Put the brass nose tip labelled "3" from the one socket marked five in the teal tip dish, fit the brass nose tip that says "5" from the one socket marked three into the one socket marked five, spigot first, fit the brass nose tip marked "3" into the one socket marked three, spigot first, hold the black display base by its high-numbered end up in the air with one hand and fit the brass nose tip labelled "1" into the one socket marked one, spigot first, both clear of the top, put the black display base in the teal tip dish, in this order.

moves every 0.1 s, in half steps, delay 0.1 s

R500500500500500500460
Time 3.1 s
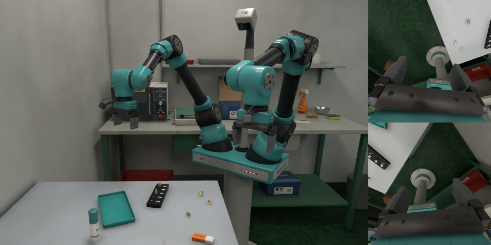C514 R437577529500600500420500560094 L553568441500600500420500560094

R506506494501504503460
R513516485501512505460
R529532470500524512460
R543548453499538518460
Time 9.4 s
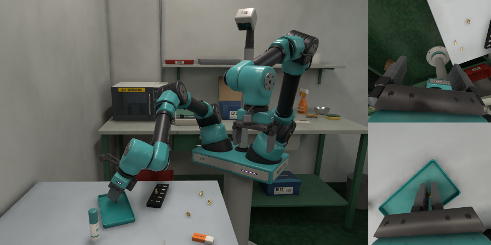C514 R436624464450586508515500599010 L553568441500600500420500560094

hold
hold
hold
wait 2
R500488500500500500508
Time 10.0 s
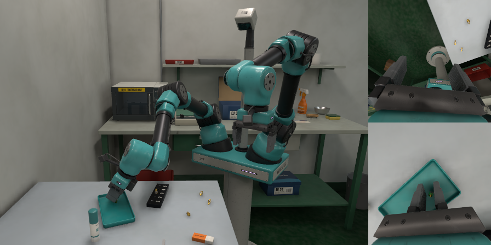C514 R436625464450586508515500599020 L553568441500600500420500560094

R502476501
R505466503
R513468505
R537478512
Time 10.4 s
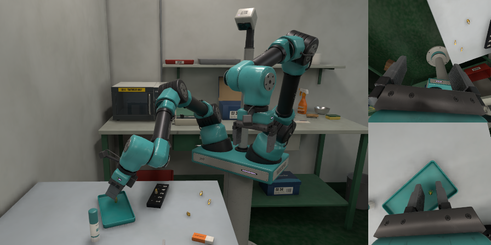C514 R437619465450586508515500599028 L553568441500600500420500560094

R564490521
R585498529
R596500535
R600498535
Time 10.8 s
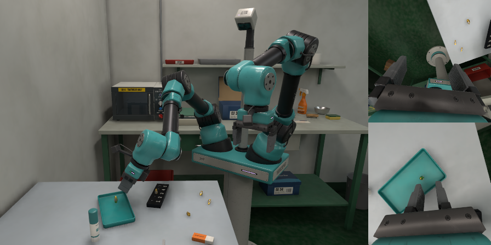C514 R452617470450586507515500599028 L553568441500600500420500560094

R592498533
R571500525
R542500515
R519502507
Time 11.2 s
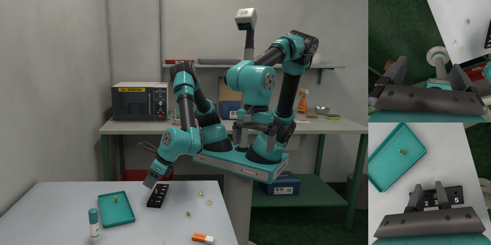C514 R470617476450586507515500599028 L553568441500600500420500560094

hold
hold
R500500500
hold
R500504500
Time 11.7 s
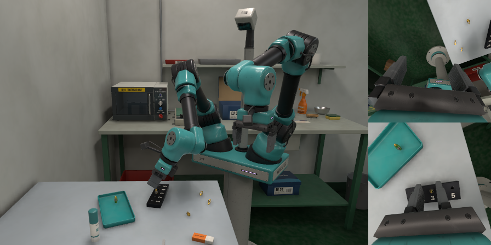C514 R471617476450586508515500599028 L553568441500600500420500560094

R501512498
R501522498
R500528500500500500491
R500524500
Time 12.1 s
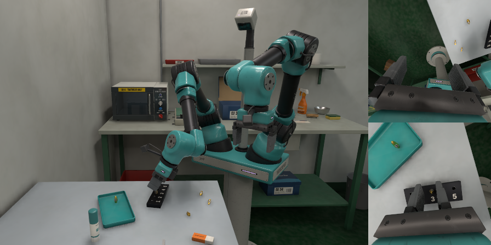C514 R472622476450586508515500599028 L553568441500600500420500560094

R500516500
hold
hold
R500500500
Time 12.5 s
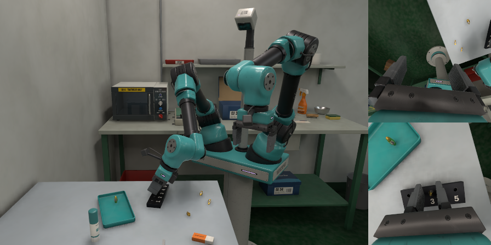C514 R472624476450586508515500599027 L553568441500600500420500560094

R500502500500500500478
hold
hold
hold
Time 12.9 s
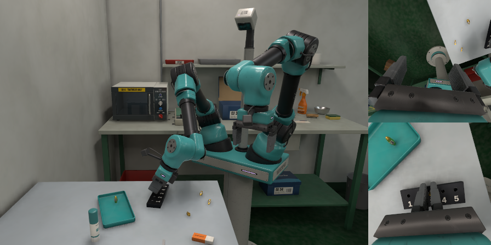C514 R472624476450586508515500599008 L553568441500600500420500560094

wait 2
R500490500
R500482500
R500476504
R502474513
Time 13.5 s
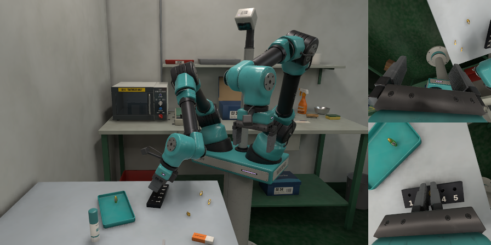C514 R472621476450586508515500599008 L553568441500600500420500560094

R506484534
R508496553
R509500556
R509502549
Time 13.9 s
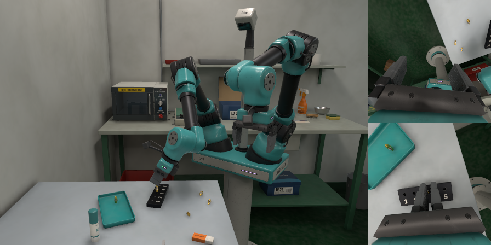C514 R473618483450586507515500599007 L553568441500600500420500560094

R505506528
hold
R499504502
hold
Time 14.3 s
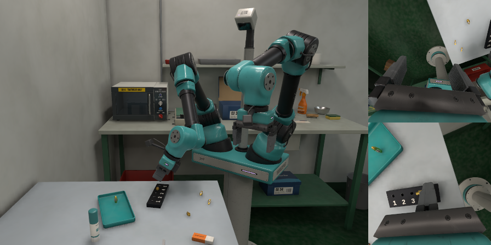C514 R474619490450586507515500599000 L553568441500600500420500560094

R500500500500500500528 L500500500500500500460
R493496505 L491506504500498500460
R479492516 L478514510500494500460
R457486531 L458528520500490500460
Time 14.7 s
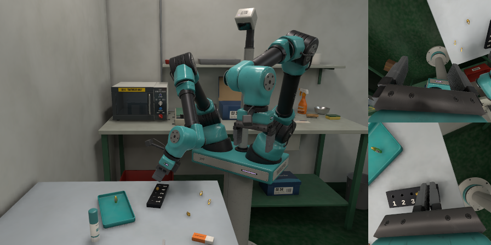C514 R473619491450586507515500599015 L551568442500600500419500559079

R437480545 L439542529500486500460
R424478555 L425550533500482500460
R418474561 L416556537500480500465
R416474562 L416556537500480500500
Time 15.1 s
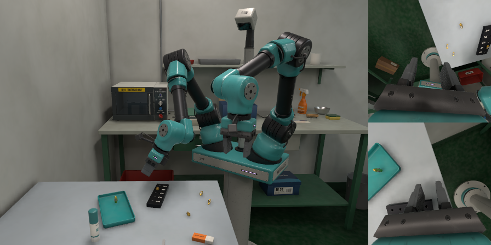C514 R458614501450586507515500599028 L537578448500600500413500548043

R416472562 L415556539500480500500
R416472562 L415556539500480500500
R418474561 L418556538499480502500
R420476558 L415558539501480503500
